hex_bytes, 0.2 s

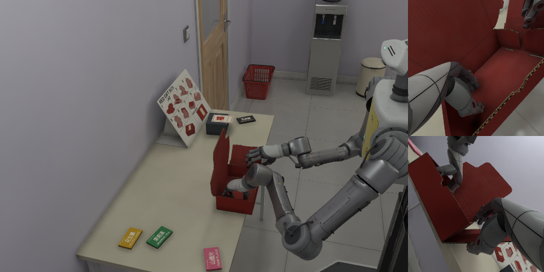R 184 1144 1473, -63 75 20, -77 -57 -29, 55, tips 13 14 134, 25 86 136, 7 86 135, -12 87 131. L 91 1196 1290, 2 100 3, 86 -1 -51, 38, tips 14 -23 134, 24 -76 135, 6 -77 134, -11 -80 132. Base. Camera 2064, -3 55 83, 100 5 0

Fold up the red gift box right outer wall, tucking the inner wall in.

8A08947BF8727996A4A0880480D7FE800800800800800800800800800800800800800800800A8A800800800800800800800800800800800800800800800
